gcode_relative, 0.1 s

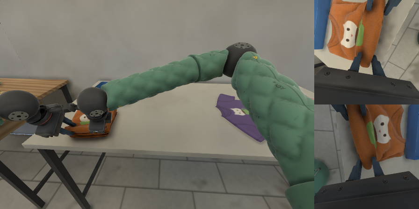R 574 226 67, 44 23 -87, 88 6 47, 30. L 565 351 67, 47 -15 -87, -88 -6 -47, 30. Base. Camera 149 2 442, 85 -4 -53, -4 -100 0

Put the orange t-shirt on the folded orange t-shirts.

T1 G91 G1 X-0.1 Y0.0 Z0.5 A0.0 B0.0 C0.0 S36.0
T2 G91 G1 X-0.1 Y0.0 Z1.2 A0.0 B0.0 C0.0 S35.9
